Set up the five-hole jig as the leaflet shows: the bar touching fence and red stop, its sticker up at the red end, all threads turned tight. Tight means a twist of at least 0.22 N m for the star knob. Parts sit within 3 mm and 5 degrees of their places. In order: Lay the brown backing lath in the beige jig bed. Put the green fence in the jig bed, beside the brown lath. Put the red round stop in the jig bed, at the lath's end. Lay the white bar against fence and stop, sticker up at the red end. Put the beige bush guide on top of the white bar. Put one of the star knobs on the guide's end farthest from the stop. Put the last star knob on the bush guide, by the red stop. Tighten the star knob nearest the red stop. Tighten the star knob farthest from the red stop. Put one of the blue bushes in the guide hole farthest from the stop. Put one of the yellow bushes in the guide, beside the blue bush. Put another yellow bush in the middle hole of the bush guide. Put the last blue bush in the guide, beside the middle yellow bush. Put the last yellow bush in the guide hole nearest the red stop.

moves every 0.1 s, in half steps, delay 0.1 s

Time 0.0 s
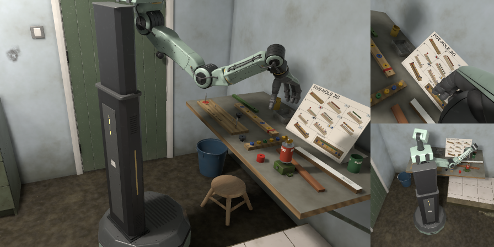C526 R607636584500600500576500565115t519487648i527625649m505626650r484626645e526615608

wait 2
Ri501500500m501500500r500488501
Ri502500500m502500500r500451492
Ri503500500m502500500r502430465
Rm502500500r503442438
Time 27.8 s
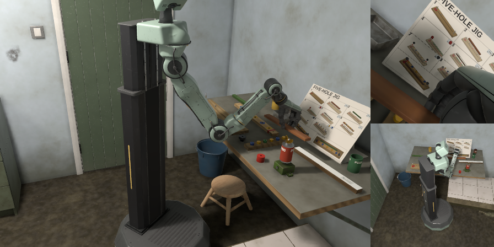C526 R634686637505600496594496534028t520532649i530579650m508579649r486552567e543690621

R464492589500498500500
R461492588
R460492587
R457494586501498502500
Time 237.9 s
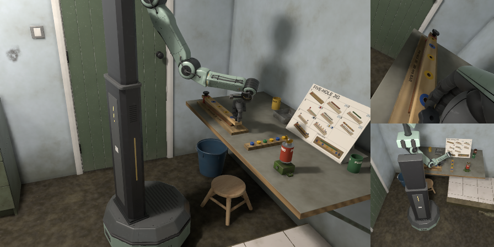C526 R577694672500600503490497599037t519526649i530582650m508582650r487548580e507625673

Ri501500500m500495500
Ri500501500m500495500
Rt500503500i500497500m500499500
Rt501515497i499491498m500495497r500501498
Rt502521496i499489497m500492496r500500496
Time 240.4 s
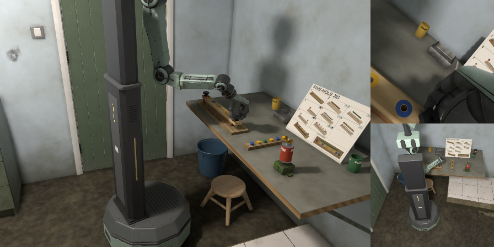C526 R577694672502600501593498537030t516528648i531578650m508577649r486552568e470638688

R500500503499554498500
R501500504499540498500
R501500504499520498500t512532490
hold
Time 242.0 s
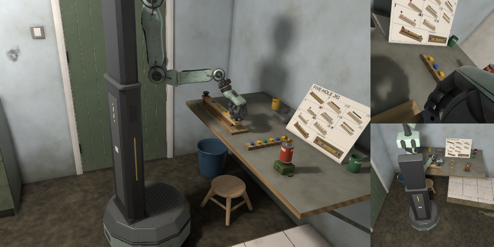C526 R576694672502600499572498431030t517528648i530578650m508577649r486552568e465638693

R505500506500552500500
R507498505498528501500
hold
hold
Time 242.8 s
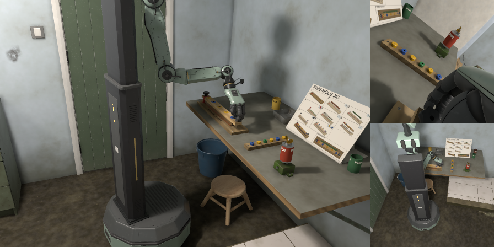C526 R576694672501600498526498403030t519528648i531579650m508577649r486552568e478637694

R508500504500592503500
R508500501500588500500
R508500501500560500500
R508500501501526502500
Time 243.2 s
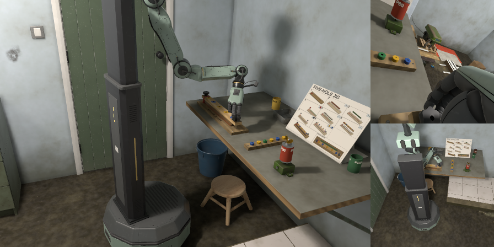C526 R576694672499600497456497410030t518528648i531579650m508577649r486552568e502629696

hold
R507500499500502500500
hold
Rt511527492i497485495m499488496
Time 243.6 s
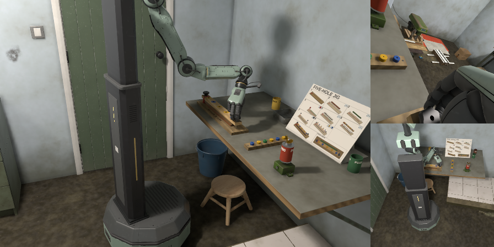C526 R576694672499600497452497413030t518528648i531579650m508577649r486552568e503629696

Rt505512498i499493498m500495498
Rt500499500i501500500m501500500
Ri500501500m501500500
Rt501499500m500501500
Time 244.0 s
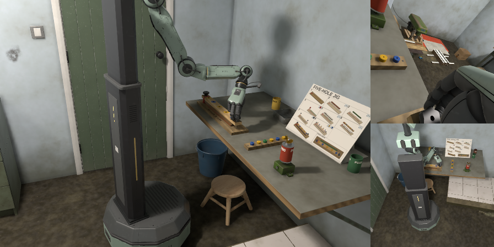C526 R576694672499600497451497413033t517527648i532580650m508578650r486552568e503629696

R506500501i499501500
Rt501498500i500502500m500501499
Rt501495500i500507500m500506499r500499502
Rt501493500i500510499m500512499r501497507
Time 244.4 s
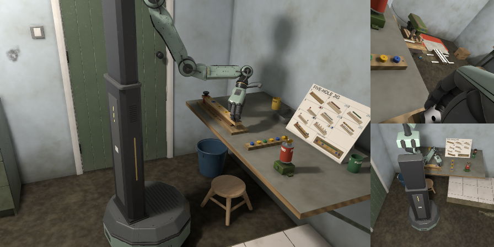C526 R577694672499600498451497413039t518524648i531583650m508582649r486552568e504628696

Rt501492501i500510500m500516500r501497508
Rt501496500m500509500r500498508
Rm500502500r500499505
Rt500501500m500498501r500500503
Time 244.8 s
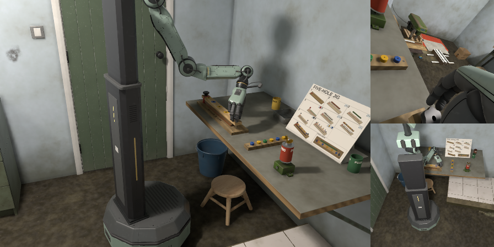C526 R577694672499600498451497413057t519518648i531593650m508596649r486549577e504628696

Rr500500502
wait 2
R500500500500462500500
R500500500500424500500
R496500501500412500500
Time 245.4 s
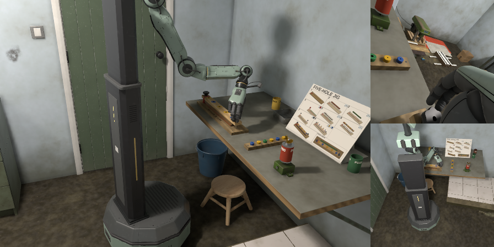C526 R578694672499600498461497408056t519519649i531593650m508594650r486548580e500630696

R496498501502412499500
R497500500500416497500
R499500498499420498500
R500500500499424498500
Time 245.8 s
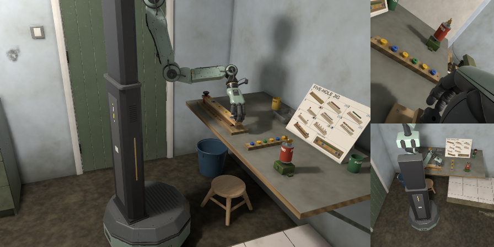C526 R577694672500600498533498406056t519519649i531593650m508594650r486548580e475637694

R500500500500432497500
R497500500500438497500
R497500500500442497500
R500500500502446499500
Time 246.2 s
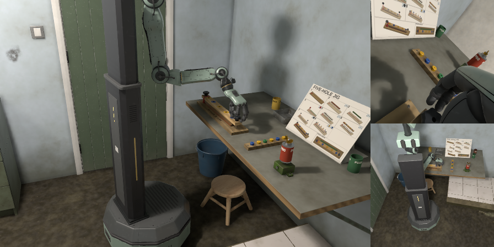C526 R577694672501600498575498434056t519519649i531593650m508594650r486548580e463639692

R502498499502448499500
R499500498500450500500
R499500498499452498500
R500500500500452497500
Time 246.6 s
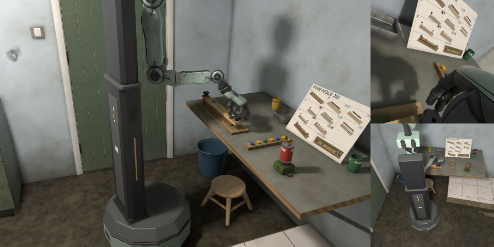C526 R577694672502600499593498463056t519519649i531593650m508594650r486548580e461639692

R500500500502452499500
R499500498500452500500
R500498497500450500500
R500500500501446502500
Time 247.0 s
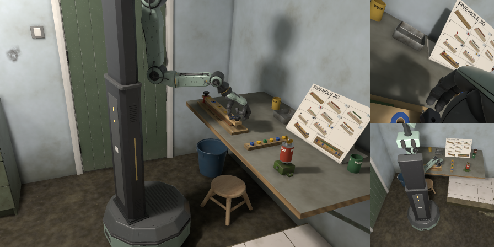C526 R577694672503600500600497500056t519519649i531593650m508594650r486548580e462639692

R500500500501446502500
R500500500500442500500
R500500500500436500500
R500500500501430502500
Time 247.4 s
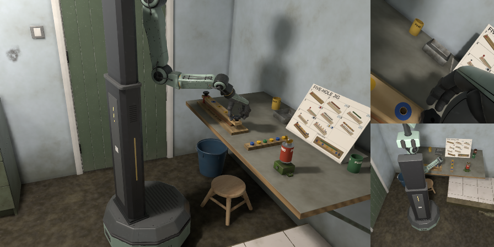C526 R577694672503600501591497541056t519519649i531593650m508594650r486548580e470638688

R502500499501422502500
R502500499501418502500i500499500m500499500
R500500497500440503500t500504500i500495500m500495500
R500498500500474503500t500505500m500495500
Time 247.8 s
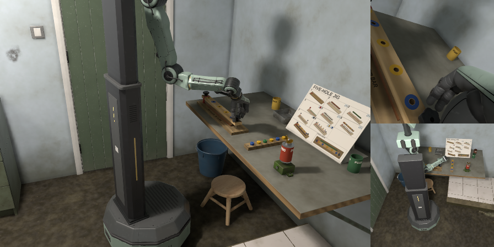C526 R577694672502600503554497584056t519519649i531593650m508594650r486548580e486634680

R497500503i500495500m500495500
R498500501500500500500t500504500i500495500m500495500
Rt500504500i500495500m500495500
Rt500504500i500494500m500495500
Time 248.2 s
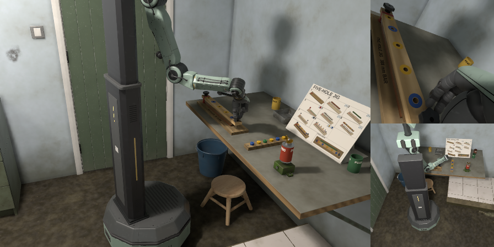C526 R577694673501600503544497590044t519523649i531587650m508587650r486548580e490633678

R500500500t500499500i500494500m500495500
Rt500498500i500494500m500495500
Ri500494500m500494500
Ri500499500m500494500
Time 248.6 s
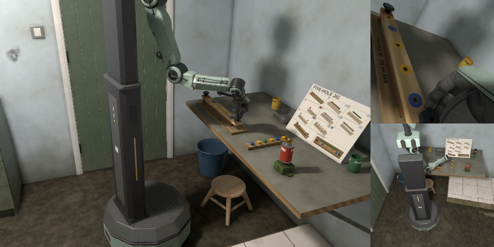C526 R577694672501600503544497590037t519523649i531579650m508580650r486548580e490633678

Rm500494500
Rt500505499i499497499m500498499
Rt501517498i499491498m500494497r500500498
Rt502527494i498486496m500489494r500500496
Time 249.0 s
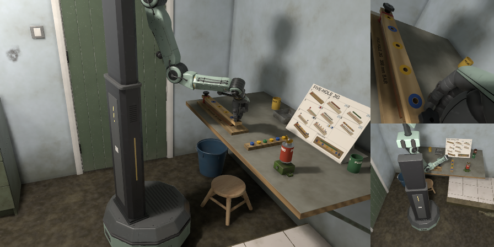C526 R577694673501600503544497590033t519525649i531577650m508576650r486548579e490633678

Rt502524494
Rt502524494i498486496m499487495r500500496
Rr500500497
Rr500500497
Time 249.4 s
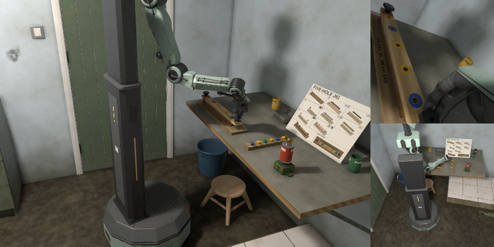C526 R577694672501600503544497590031t519526649i531576650m508576650r486549574e490633678

Rr500501497
hold
R499500498500502500500m500488495r500501497
R500500500500526500500
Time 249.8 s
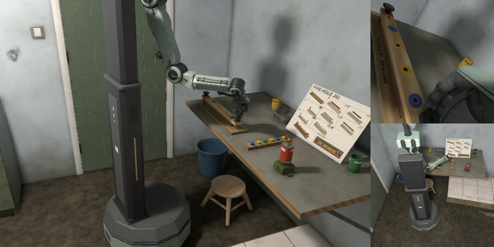C526 R577694673501600503544497590031t519526649i531576650m508576650r486549571e490633678

R500500500500562500500t503525494i497485496r500501497
R499500498499578498500t505529492i497484495m499486494
R502500499499576498500t509532491i497484494m499483493r500502498
R503500497499572498500t510533490i497484494m498481492
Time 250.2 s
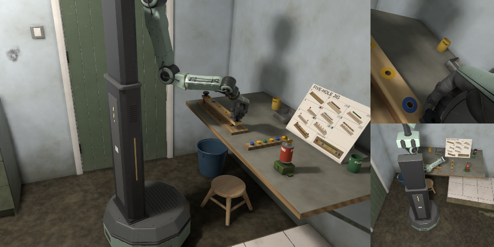C526 R576694673502600502578497563028t515528648i532573650m509577650r486551568e479636683

R503500495499568498500
R502500493500562500500t510532491
R501500494499556498500
R501500494499554498500
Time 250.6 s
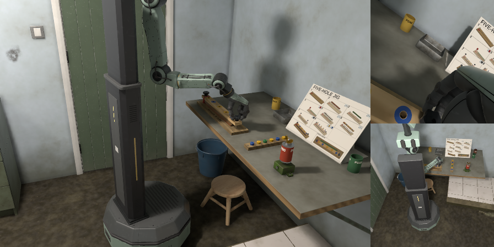C526 R577694673502600501598498520027t516528648i532573649m507577650r486552567e467638690

R501500494499538498500t511532491
hold
hold
R499500496500524500500
